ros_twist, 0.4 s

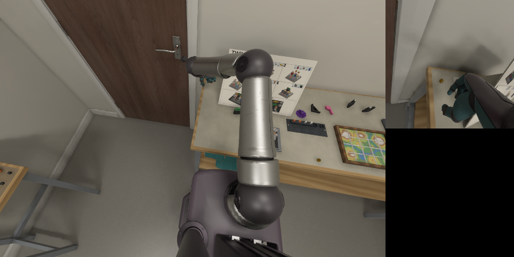R 696 181 72, 1 -2 -100, 79 -61 2, 14, tips 15 26 124, 15 66 125, 6 43 74, -10 40 66, -21 39 59. Base. Camera 7 164 790, 46 6 -88, 14 -99 0

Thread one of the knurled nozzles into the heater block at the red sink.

twist: {linear: {x: 0.141, y: -0.063, z: -0.052}, angular: {x: 0.00, y: -0.02, z: 0.02}}
gripper: {position: 0.016}
thumb: {thumb_x: -0.001, thumb_y: -0.008, thumb_z: 0.003}
index: {index_x: 0.000, index_y: 0.010, index_z: 0.003}
middle: {middle_x: 0.000, middle_y: 0.000, middle_z: 0.000}
ring: {ring_x: 0.000, ring_y: 0.000, ring_z: 0.004}
little: {little_x: 0.000, little_y: 0.000, little_z: 0.000}
cmd_vel: {linear: {x: 0.000, y: 0.000}, angular: {z: 0.000}}
